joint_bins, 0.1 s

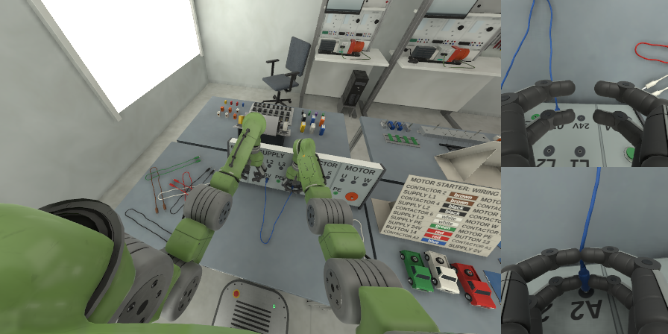R joints -13 38 23 28 139 123 65, 598 -69 928, -17 0 -99, 8 100 -1, 0, tips 19 -10 129, 18 4 131, -18 11 133, -18 -11 133. L joints -8 7 81 17 67 -154 -16, 528 128 1056, -18 0 -98, -1 100 0, 19, tips 19 17 131, 18 -18 130, -18 -18 130, -18 18 130. Torso joints 810. Base. Head 14 50. Camera 108 19 1652, 62 16 -77, 25 -97 0

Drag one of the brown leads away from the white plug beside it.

128 135 121 125 131 123 130 0 128 128 128 128 128 128 128 128 128 128 128 128 128 129 127 128 128 128 128 39 128 128 128 128 128 128 128 128 128 128 128 128 128 128 128 128 128 128
